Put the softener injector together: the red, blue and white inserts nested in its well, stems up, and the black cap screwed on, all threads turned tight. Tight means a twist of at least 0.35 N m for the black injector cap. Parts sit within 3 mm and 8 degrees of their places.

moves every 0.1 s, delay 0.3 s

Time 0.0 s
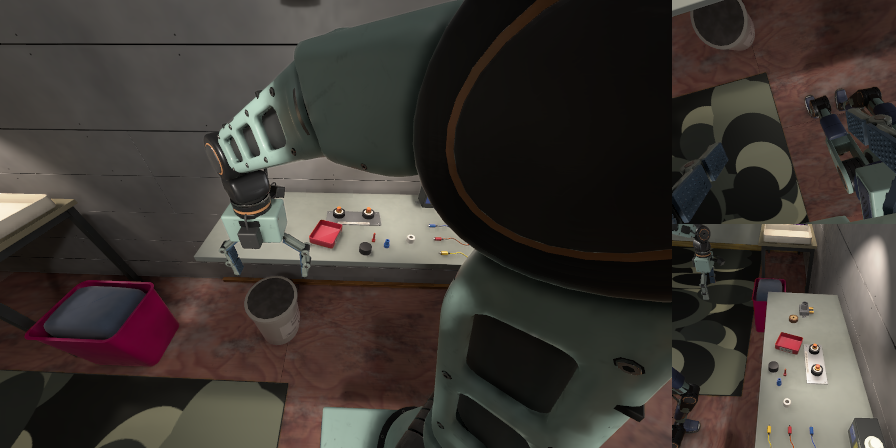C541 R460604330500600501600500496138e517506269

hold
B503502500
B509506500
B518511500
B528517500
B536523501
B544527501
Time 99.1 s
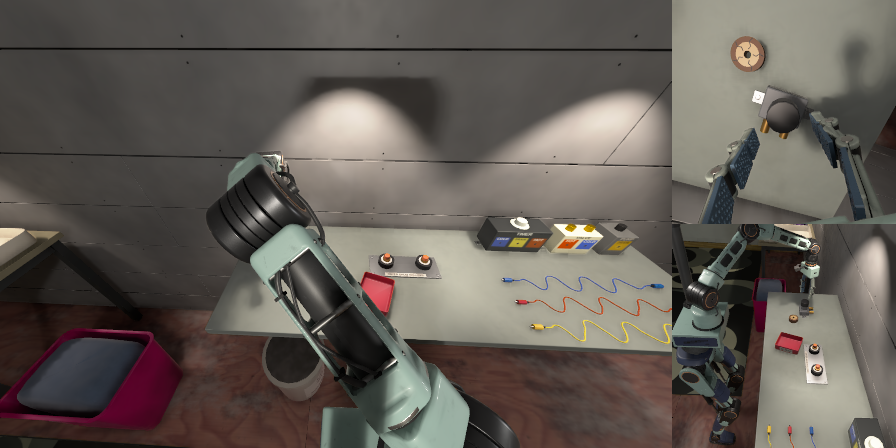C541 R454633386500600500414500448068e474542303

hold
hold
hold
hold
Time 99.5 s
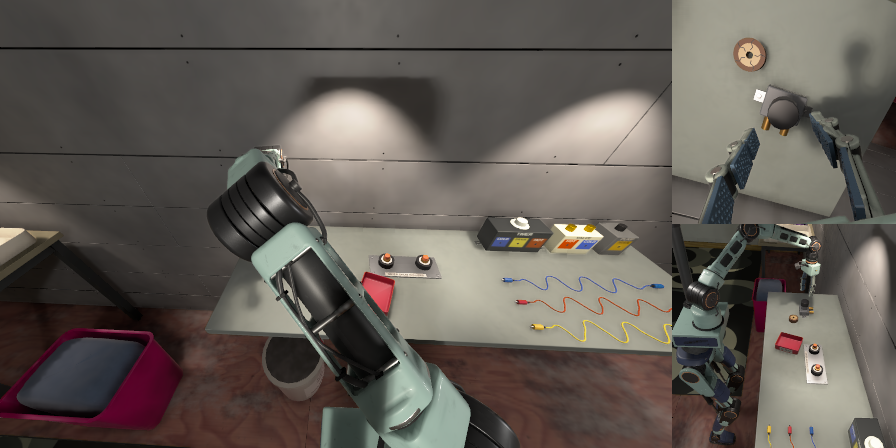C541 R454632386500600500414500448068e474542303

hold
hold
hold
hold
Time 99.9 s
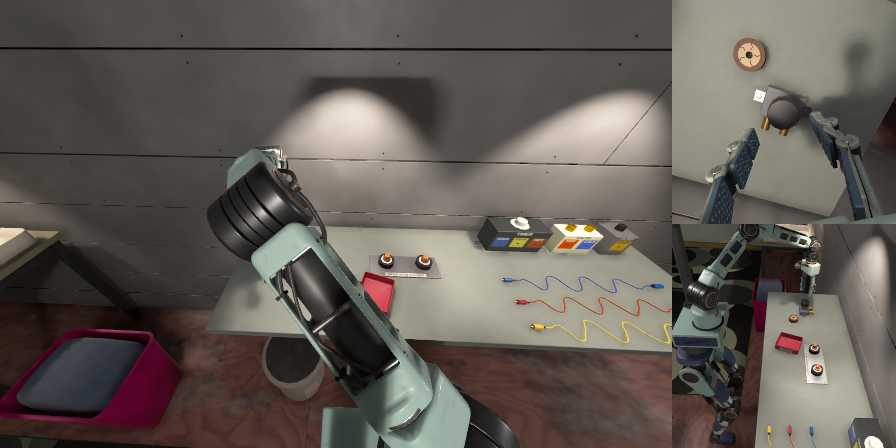C541 R454632386500600500414500448068e474542303

hold
hold
hold
hold
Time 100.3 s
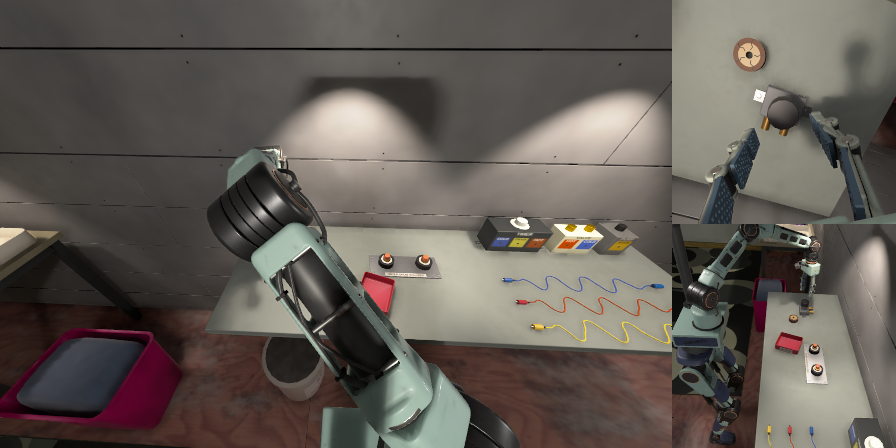C541 R454632386500600500414500448068e474542303

done
